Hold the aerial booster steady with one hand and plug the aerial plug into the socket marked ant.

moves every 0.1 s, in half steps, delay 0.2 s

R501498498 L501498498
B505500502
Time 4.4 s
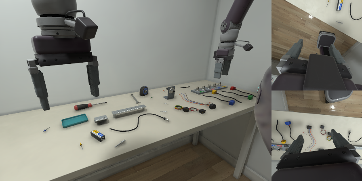C519 R608541421500600501425501434094e613427381 L466531319501600499575500566094e506422294

B516499508
B531498515
B542497520
B547497523
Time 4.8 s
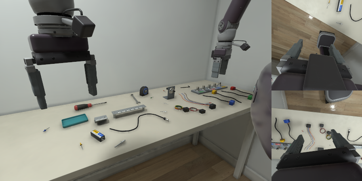C519 R602540426499600501426501432094e606427388 L462530320500600500573500568094e501422298

B545497522
B537497518
B524498512
hold
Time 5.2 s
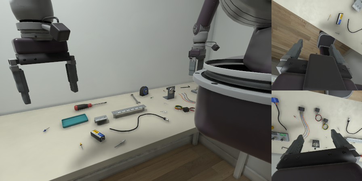C519 R579542443500600500431500428094e588427403 L446532329501600499569500573094e489422307

hold
hold
hold
hold
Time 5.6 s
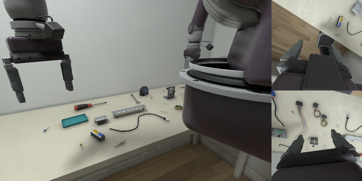C519 R579540443500600501431501427094e586426404 L447530328500600500568500573094e488422308

hold
hold
hold
hold
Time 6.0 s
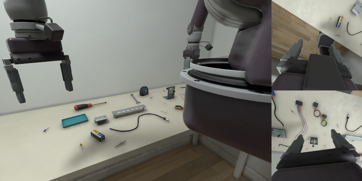C519 R577541444500600500432500427094e586427405 L445531329501600499568500573094e488422308

hold
R484518485500504500460
R468538470500510500460
R453554456500516500460
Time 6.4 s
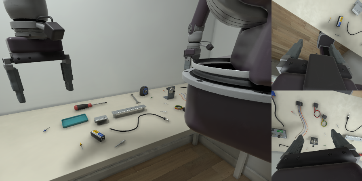C519 R577542443500600501431500428089e585427405 L446531329501600499568500573094e488422308

R447562448500518500478
R443568444500518500500
R442568442500518500500
R440566441499518501500
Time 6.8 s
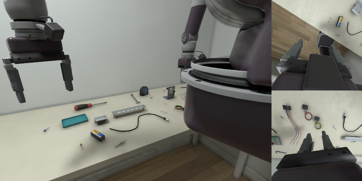C519 R565556433501600500422501437036e575435408 L446531329501600499568500573094e488422308

R440564444500516503500
R446558449
R452548455
R462534464
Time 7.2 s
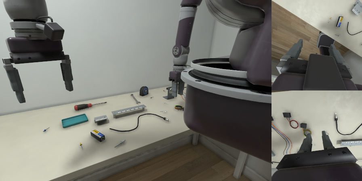C519 R552570421501600500416501446036e561446407 L446531329501600499568500573094e488422308

R474522475500500500500
R487512488
hold
R501498499
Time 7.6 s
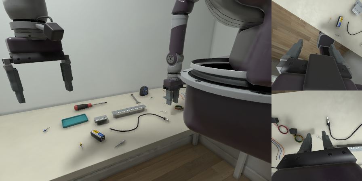C519 R546576415501600500416501446036e555451405 L446531329501600499568500573094e488422308

hold
hold
hold
hold
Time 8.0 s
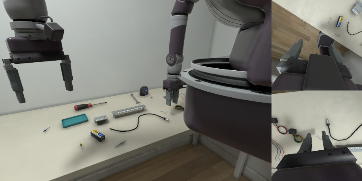C519 R546576415500600500416500446036e555451405 L446531329501600499568500573094e488422308

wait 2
R487506490500496500500
R470518483500490500500
R458528477500484503500
R454536473500482503500
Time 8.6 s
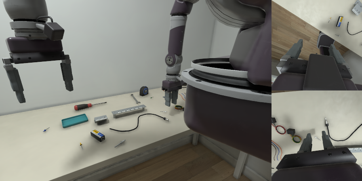C519 R543578414501600500418500443036e552453404 L446531329501600499568500573094e488422308

R464546477500486500500
R478552485500490500500
R490544493
R500530497
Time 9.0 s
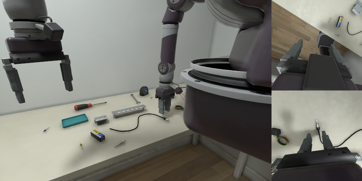C519 R535588409500600500424500435036e544463401 L446531329501600499568500573094e488422308

R501514499
hold
hold
R503498500
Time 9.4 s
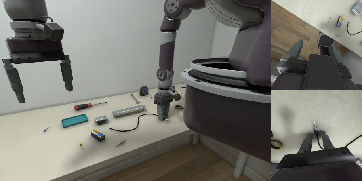C519 R534593409500600500425500434036e543467402 L446531329501600499568500573094e488422308

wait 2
R501506499
R500512497
R500508497
R501502499
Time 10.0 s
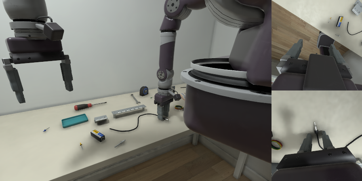C519 R534594409500600500425500434036e542468402 L446531329501600499568500573094e488422308

hold
hold
R500498500500500500464
hold
hold
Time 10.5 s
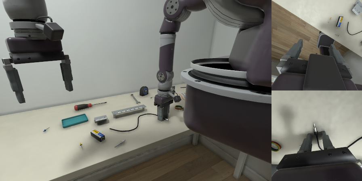C519 R534595409500600500425500434036e542469402 L446531329501600499568500573094e488422308

hold
hold
hold
R501468499 L501498499500500500460
R497432494501502501500 L501498499500500500460
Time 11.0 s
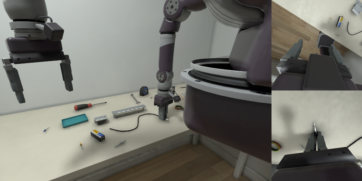C519 R534595409500600500425500434011e542469402 L446531329501600499568500573094e488422308

R488406486500510500500e499412480 L503498500500500500471e499504501
R478392479500518500500 L504498498e500502500
R467386471499524499500 L501498499e500500500
R461388466499526499500 L501500501
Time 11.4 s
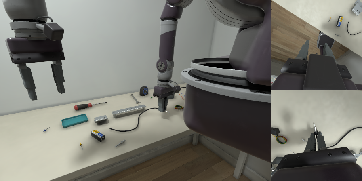C519 R531576406499600501420500440011e543450397 L446531329501600499568500573050e488422308

R459386464499528499500 L505512510
R459388464499530499500 L508524521501498501500
R456390465499540499500 L511536535
R456390465497550500500 L513546542500498500500
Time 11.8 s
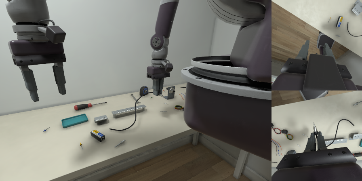C519 R522551399499600501409500458011e548431383 L446534331501600499568500574050e487424310

R455388463499556501500 L514552546500496500500
R455390460500558500500 L514550546
R455392460499560499500 L513550545501498501500
R458398460499562499500 L513550545501498501500
